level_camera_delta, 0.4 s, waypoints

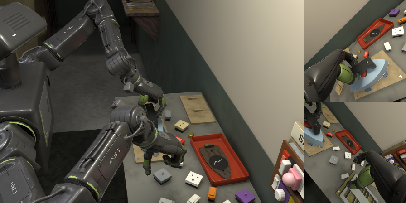R 42 630 646, 0 100 0, 87 0 49, 68, tips 15 5 125, 24 88 126, 6 88 126, -10 40 66, -21 39 59. L 15 667 936, 1 100 2, -98 1 -17, 22, tips 15 -28 124, 24 -65 125, 6 -66 125, -10 -43 56, -22 -42 51. Base. Camera 782, 1 55 84, 100 -3 0

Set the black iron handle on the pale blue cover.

R500500500500502500501t500500500i500500500m500501500r500500500l500500500 L500511500499501501486t501480493i499509498m500511496r500501499l501501500 B500500500
